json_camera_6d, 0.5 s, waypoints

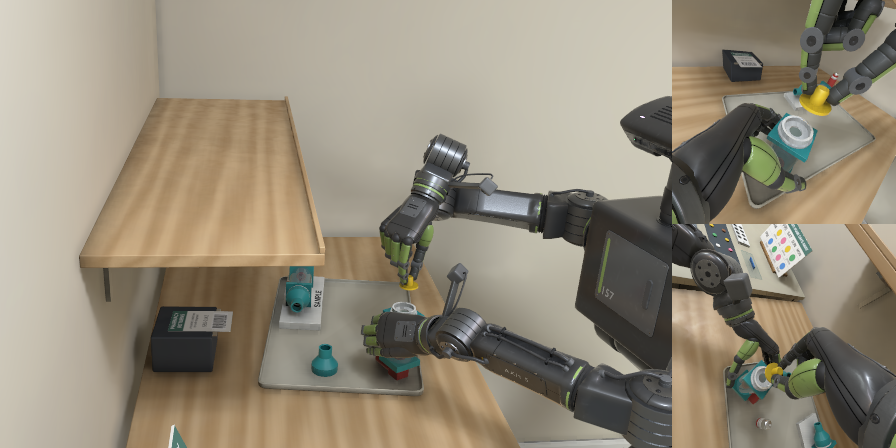R 127 90 1307, -6 93 37, -64 24 -73, 2, tips 18 35 125, 16 59 126, 6 45 63, -10 43 56, -22 42 51. L 119 197 1347, 12 28 95, 98 13 -16, 86, tips 16 4 124, 21 -97 126, 4 -97 125, -13 -97 122, -27 -97 106. Base. Camera 1597, 4 -93 -37
{"right": {"position": [0.127, 0.090, 1.307], "rotation": [0.766, 0.281, -0.578, -0.640, 0.245, -0.728], "gripper": 0.002, "thumb": [0.018, 0.035, 0.125], "index": [0.016, 0.059, 0.126], "middle": [0.006, 0.045, 0.063], "ring": [-0.010, 0.043, 0.056], "little": [-0.022, 0.042, 0.051]}, "left": {"position": [0.119, 0.197, 1.347], "rotation": [0.170, -0.951, 0.260, 0.978, 0.130, -0.164], "gripper": 0.086, "thumb": [0.016, 0.004, 0.124], "index": [0.021, -0.097, 0.126], "middle": [0.004, -0.097, 0.125], "ring": [-0.013, -0.097, 0.122], "little": [-0.027, -0.097, 0.106]}, "base": [0.000, 0.000, 0.000]}

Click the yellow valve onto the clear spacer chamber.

{"right": {"position": [0.127, 0.090, 1.307], "rotation": [0.766, 0.281, -0.578, -0.640, 0.245, -0.728], "gripper": 0.000, "thumb": [0.017, 0.043, 0.123], "index": [0.017, 0.049, 0.123], "middle": [0.006, 0.045, 0.063], "ring": [-0.010, 0.043, 0.056], "little": [-0.021, 0.041, 0.051]}, "left": {"position": [0.118, 0.197, 1.347], "rotation": [0.094, -0.967, 0.237, 0.994, 0.078, -0.074], "gripper": 0.086, "thumb": [0.016, 0.004, 0.124], "index": [0.021, -0.097, 0.126], "middle": [0.004, -0.097, 0.125], "ring": [-0.013, -0.097, 0.122], "little": [-0.027, -0.097, 0.106]}, "base": [0.000, -0.001, 0.000]}
